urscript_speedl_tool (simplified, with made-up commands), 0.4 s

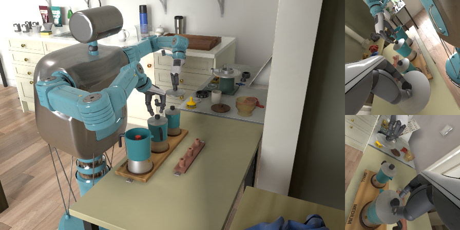R -76 549 1166, 0 100 0, 82 0 57, 15, tips 15 26 124, 15 67 125, 7 44 65. L 3 548 1437, 0 100 0, 11 0 99, 8, tips 15 -30 124, 15 -62 125, 7 -45 63. Base. Camera 740, -1 44 90, 100 2 0

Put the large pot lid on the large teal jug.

right: speedl(in_tool([-0.115, -0.138, -0.045, 0.00, 0.00, 0.05]), a=5)
right: rq_move(119)
right: set_thumb([0.000, -0.057, 0.000])
right: set_index([0.000, 0.057, 0.000])
right: set_middle([0.000, 0.002, 0.015])
left: speedl(in_tool([0.039, -0.166, -0.130, -0.02, 0.00, -0.12]), a=5)
left: rq_move(255)
left: set_thumb([0.000, 0.000, 0.000])
left: set_index([0.000, 0.000, 0.000])
left: set_middle([0.000, 0.000, 0.000])
set_base([0.000, 0.000, 0.000])
